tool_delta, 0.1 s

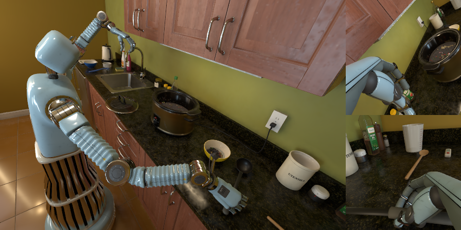R 351 620 408, 33 72 61, 78 15 -60, 13, tips 16 73 127, 25 105 127, 6 99 126, -11 97 122, -27 99 106. L -320 233 1223, 0 100 0, -99 0 12, 46, tips 16 -58 127, 25 -120 127, 6 -121 127, -11 -121 123, -27 -124 106. Camera 652, 7 52 85, 99 -13 0

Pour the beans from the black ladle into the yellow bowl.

R500500500500500500504t500497500i500503500m500503500r500503500l500503500 L500500500t500500500i500500500m500500500r500500500l500500500
